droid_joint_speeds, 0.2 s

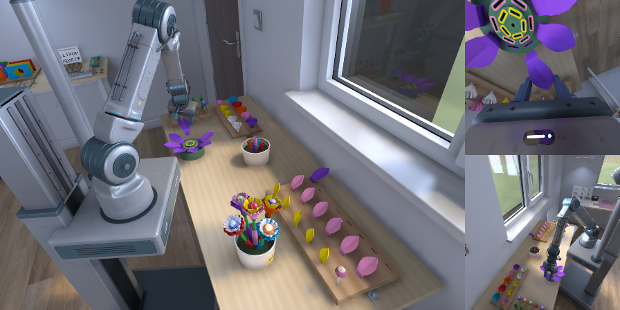R joints -54 38 27 115 -30 10 19, 154 528 85, -8 39 -92, -99 11 13, 44. Torso joints 519. Base. Camera 409 -601 704, -4 81 -59, 100 -1 -9

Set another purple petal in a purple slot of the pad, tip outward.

[-0.17, 0.11, -0.16, -0.03, -0.04, -0.11, 0.05, 0.60, 0.000, 0.000, 0.000, 0.00]
